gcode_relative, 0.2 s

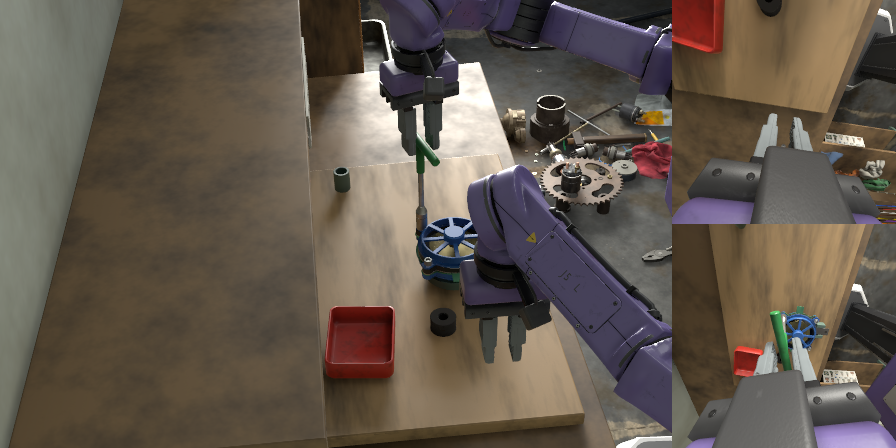R 494 -108 225, 0 1 -100, -94 -35 0, 24. L 415 201 131, 0 0 -100, -100 -6 0, 21. Base. Camera 538 1027 982, 6 -78 -62, -100 -1 -7

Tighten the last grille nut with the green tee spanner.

T1 G91 G1 X0.1 Y0.1 Z-1.6
